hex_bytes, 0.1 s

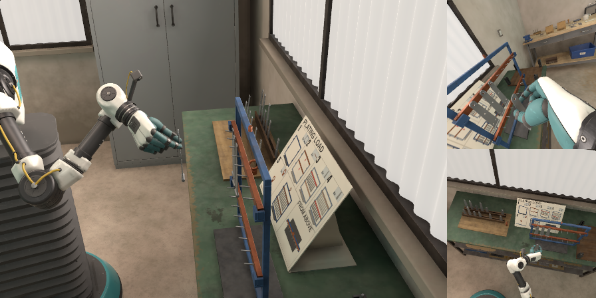R -141 576 1060, 83 55 8, 10 -1 -100, 8, tips 15 31 124, 15 64 125, 7 44 67, -10 42 59, -22 40 54. Base. Camera 1681, -2 49 87, 100 3 0

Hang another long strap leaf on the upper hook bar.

84087E864800800800FFF800800800800800800800800800800800800800800800800800800
